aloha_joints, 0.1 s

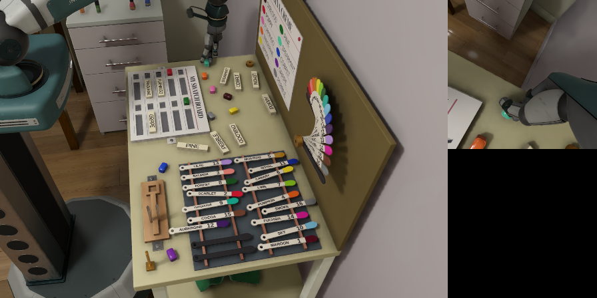R joints -37 70 57 53 -43, 549 352 817, -11 -59 -80, 14 79 -60, 0, tips 49 50 117, 20 44 118, 5 40 64. Torso joints 675. Base. Camera 444 -781 1633, 9 66 -75, 99 -12 2
[-0.644, 1.229, 0.992, 0.921, -0.750, 0.00, 0.049, 0.050, 0.117, 0.020, 0.044, 0.118, 0.005, 0.040, 0.064, 0.675, 0.000, 0.000, 0.000]

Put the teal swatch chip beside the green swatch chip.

[-0.640, 1.168, 1.061, 0.913, -0.759, 0.00, 0.043, 0.050, 0.118, 0.021, 0.044, 0.119, 0.005, 0.040, 0.064, 0.675, 0.000, 0.000, 0.000]
